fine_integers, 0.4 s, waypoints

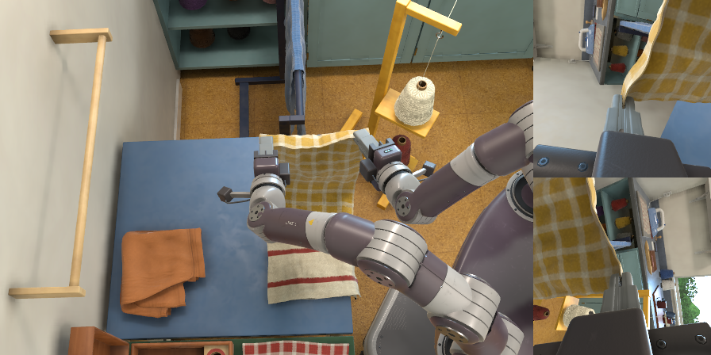R 446 -92 1117, 75 -56 -35, 20 -31 93, 2. L 617 19 1117, 49 -79 -37, -20 31 -93, 2. Base. Camera 286 494 2246, 24 -33 -91, -87 -49 -5
44599,-9168,111658,18325,7804,6963,193,61727,1946,111729,-6497,22832,-15490,196,0,0,0

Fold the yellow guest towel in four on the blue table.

47408,-13841,107176,18762,7877,6911,294,64691,-2786,107243,-6654,23190,-14989,295,2,10,-4
